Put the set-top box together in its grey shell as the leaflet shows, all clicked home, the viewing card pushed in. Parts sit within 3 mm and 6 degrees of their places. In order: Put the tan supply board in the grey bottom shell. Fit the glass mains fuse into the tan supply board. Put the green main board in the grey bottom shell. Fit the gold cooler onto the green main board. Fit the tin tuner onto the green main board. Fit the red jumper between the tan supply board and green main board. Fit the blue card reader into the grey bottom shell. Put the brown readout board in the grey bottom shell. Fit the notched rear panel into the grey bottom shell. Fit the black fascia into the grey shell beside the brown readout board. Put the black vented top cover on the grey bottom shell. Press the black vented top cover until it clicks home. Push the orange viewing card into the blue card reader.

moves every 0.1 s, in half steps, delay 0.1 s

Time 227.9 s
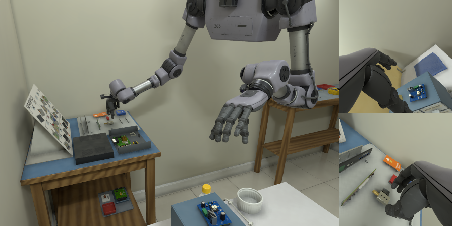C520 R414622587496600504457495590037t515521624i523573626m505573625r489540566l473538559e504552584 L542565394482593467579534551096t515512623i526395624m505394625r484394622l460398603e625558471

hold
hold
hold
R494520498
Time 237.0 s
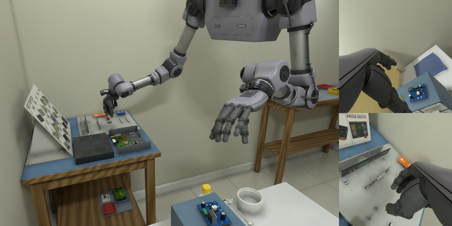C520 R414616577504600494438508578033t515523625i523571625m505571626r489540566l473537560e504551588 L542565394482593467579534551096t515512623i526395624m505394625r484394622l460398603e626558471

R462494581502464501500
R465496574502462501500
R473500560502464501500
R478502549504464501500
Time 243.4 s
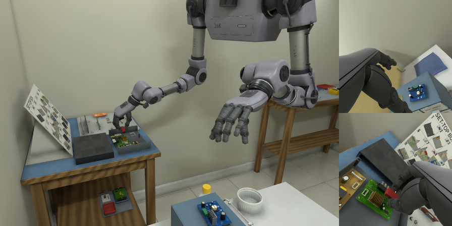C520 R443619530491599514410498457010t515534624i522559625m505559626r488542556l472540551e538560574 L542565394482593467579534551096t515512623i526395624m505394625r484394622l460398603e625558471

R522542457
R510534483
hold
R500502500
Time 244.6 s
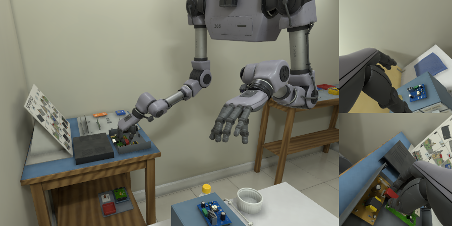C520 R449631519492598517410500457010t515534624i522559625m505559626r488542556l472540551e541561561 L542565394482593467579534551096t515512623i526395624m505394625r484394622l460398603e625558471

hold
hold
hold
R503506502t505536482i498481492m500482490
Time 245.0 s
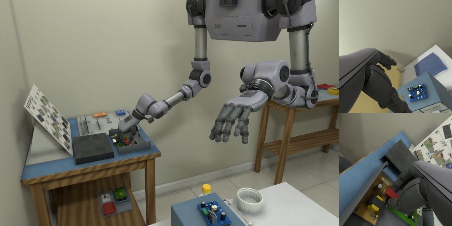C520 R449632519492598517410500457010t515534624i522559625m505559626r488542556l472540551e541561561 L542565394482593467579534551096t515512623i526395624m505394625r484394622l460398603e625558471

R505512504t507543475i498477489m500478487
R509516504501502498500t507544474i498476488m500477486
R512520507
R516526509t508544474
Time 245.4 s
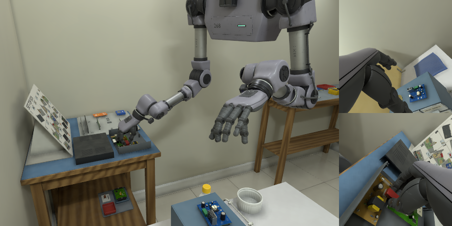C520 R449633519491598517409499458009t514535624i521559625m505559625r488542556l472540551e541561561 L541565393482593467579534551096t515512623i526395624m505394625r484394622l460398603e625558471

R519532512
R523536512
R526540515
R526542515
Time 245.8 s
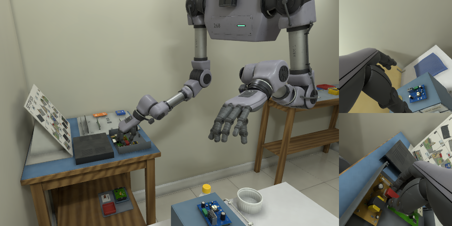C520 R449633519489598516409497458009t514534624i521558624m505559625r488542556l472540551e542561562 L541565393482593467579534551096t515512623i526395624m505394625r484394622l460398603e625558471

hold
hold
R512522507t506536482i499483493m500482491
R502506501t502513496i499494498m500494497
R498502499t500499500i500499500m500499500
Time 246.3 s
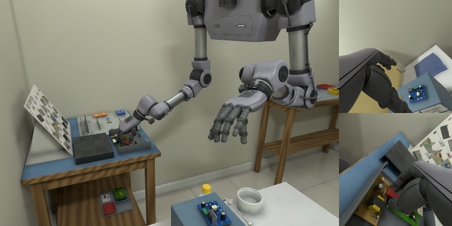C520 R449633519490598516409498458009t514535624i522559624m505559625r488542556l472540551e542561562 L541565393482593467579534551096t515512623i526395624m505394625r484394622l460398603e625558471

R498502499504500498500i500501500m500500499
Rt500499500m500501500
R502502501i500501500
R502498501t500498500i500504500m500503500
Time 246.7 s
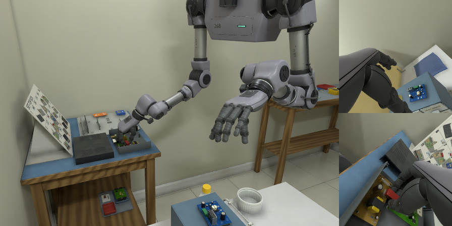C520 R448633519492598518409500458013t514532624i522560624m505561625r488542556l472540551e540561560 L542565394482593467579534551096t515512623i526395624m505394625r484394622l460398603e625559471

R502492501498500499500t500496500i501506500m500504500
R500484500491500496500t500495500m500504500
R499476502482500491500t500497500m500502500
R499472502476500489500r500498504l500499504
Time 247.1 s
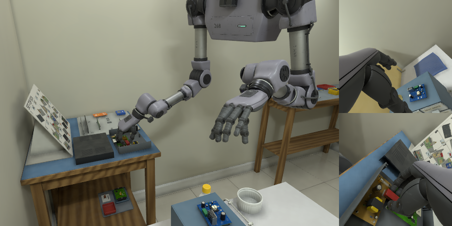C520 R449631519493598516409500458021t514529624i522565624m505564625r488542556l472540551e541561561 L542565393482593467579534551096t515512623i526395624m505394625r484394622l460398603e625558471

R500472500476500489500t501501500i500500501r500499505
R501482498483500492500i500499501r500499505l500499504
Rr500499506l500499504
Rr500499505l500499504
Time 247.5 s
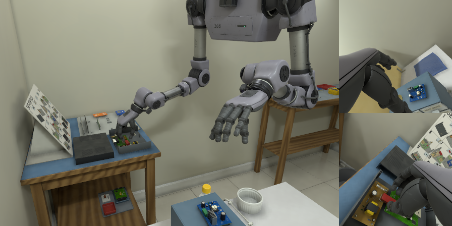C520 R449626519500600501409500458022t514528624i522566625m505565625r488541561l473539555e540560568 L542565394482593467579534551096t515512623i526395624m505394625r484394622l460398603e625558471

hold
Rt500501500i500498500m500498500r500500502l500499502
R500502500t500505500i500495500m500495500
R502504501l500500501
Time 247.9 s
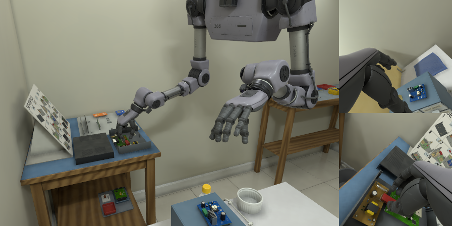C520 R449626518500600500409500458021t515529624i522565625m505565625r489540566l473538559e540560568 L542565394482593467579534551096t515512623i526395624m505394625r484394622l460398603e625558471

Rt500504500i499495500m500495500
Rt500504500i499495500m500495500
Rt500504500i499495500m500495500
R500502500t500504500i499494500m500495500
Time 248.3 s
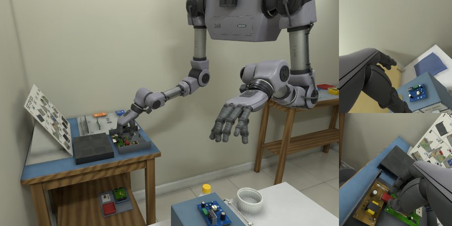C520 R449626519500600500409500458010t515534624i521559626m505559625r489540566l473538560e540560568 L542565394482593467579534551096t515512623i526395624m505394625r484394622l460398603e625558471

R500510500t500504500i499494500m500495500
R502518501t500504500m500495500
R504520501t500504500
R508518503t500505500
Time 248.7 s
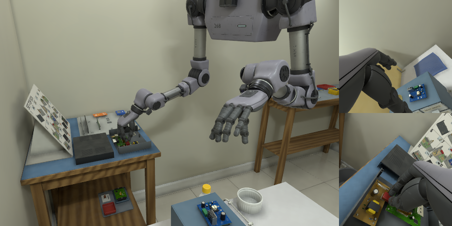C520 R449628519500600500409500458000t515539624i521552626m505552626r489540566l473538560e540560568 L542565394482593467579534551096t515512623i526395624m505394625r484394622l460398603e625558471

R512522507t501508497i500496498m500496498r500500499l500500499
R516528509t501505498i500498499m500498499r500500497l500500497
R519534512t502517493i499492497m500493497
R523538512t504529486i499484493m500488493r500500497
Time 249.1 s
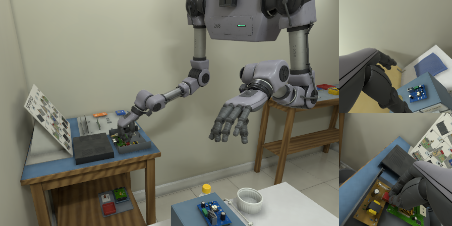C520 R449629518498600499409498458000t514539625i521550625m505549624r489540565l473538559e540560568 L541565393482593467579534551096t515512623i526395624m505394625r484394622l460398603e625558471

R525538514t506536482i498481492m500486492r500500497l500500498
Rl500500498
Rr500500497l500500498
Rr500500497l500500498
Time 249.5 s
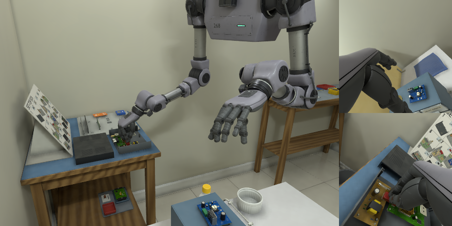C520 R449629519497600499409497458000t514541624i520548625m505545623r489540561l473538556e541560568 L541565393482593467579534551096t515512623i526395624m505394625r484394622l460398603e625558471

R520538513l500501498
R522542514r500501497l500501498
R524546515l500501498
R528550516l500501498
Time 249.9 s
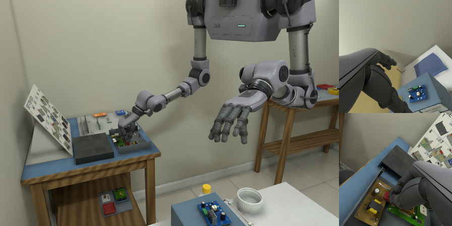C520 R449629519497600498409497458000t514541624i520548625m505545623r488540558l473538553e541560569 L541565393482593467579534551096t515512623i526395624m505394625r484394622l460398603e625558471

R530552517r500501499
R530554517r500502499l500501499
Rl500501499
hold
hold
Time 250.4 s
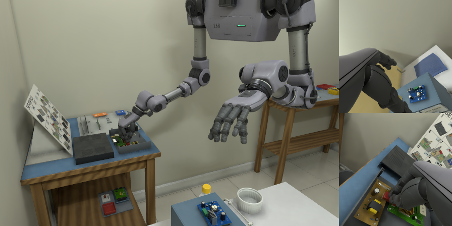C520 R449629519497600497409496458000t514541624i520548625m505545623r488543556l472540551e541560569 L541565393482593467579534551096t515512623i526395624m505394625r484394622l460398603e625558471

R514526508 L498504503500514497500
R503502500t506533482 L488506506498526493500
R498492499t504523488i499489495m500496496r500499502l500499502 L482508507496534492500
R497480498t502505496i500504500m500507500r500497506l500499504 L476510509496534492500
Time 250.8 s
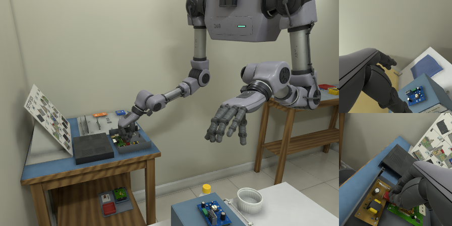C520 R450629519500600499409500458000t514542624i520548625m505545623r488543556l472540551e540561568 L539566394480593468586532541096t515512623i526395624m505394625r484394622l460398603e626558469

R497458498500498503500t501491500i501510500m500515502r500498506l501497506 L477514508497532490500
R497434498498496506500t501489502i501512501m500514503r500499506l501498506 L477514508499530492500
R496412499496490512500t500490502i501509500r500500506l500499505 L486510505499520494500
R491398498496486519500
